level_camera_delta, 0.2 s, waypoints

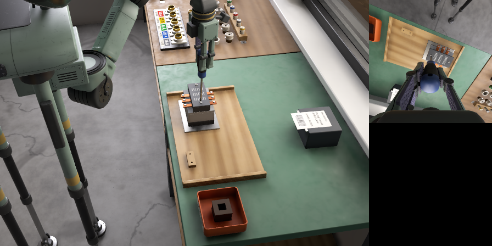R 45 735 1046, 0 100 0, -48 0 88, 31. Base. Camera 1012, -1 69 72, 100 1 0

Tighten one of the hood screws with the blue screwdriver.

R500500502500437500491 B500500500
